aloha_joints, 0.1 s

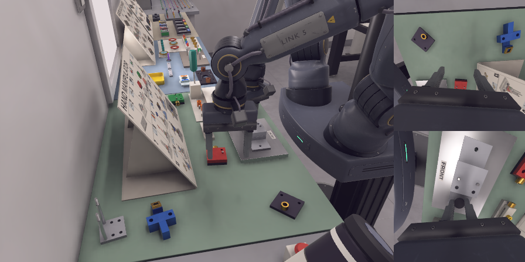R joints -47 36 -13 119 -14 38 116, 327 -11 820, 0 0 -100, 93 37 0, 24. L joints 8 22 13 98 -28 64 -80, 458 243 907, 0 0 -100, 99 -12 0, 72. Torso joints 430. Base. Camera 587 753 1323, -10 -82 -56, -99 14 -4
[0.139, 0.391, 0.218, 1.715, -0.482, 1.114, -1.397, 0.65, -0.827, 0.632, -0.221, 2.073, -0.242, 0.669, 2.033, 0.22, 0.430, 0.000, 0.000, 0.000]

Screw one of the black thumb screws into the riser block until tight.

[0.139, 0.391, 0.218, 1.715, -0.482, 1.113, -1.397, 0.65, -0.932, 0.649, -0.352, 2.072, -0.119, 0.659, 2.390, 0.00, 0.430, 0.000, 0.000, 0.000]
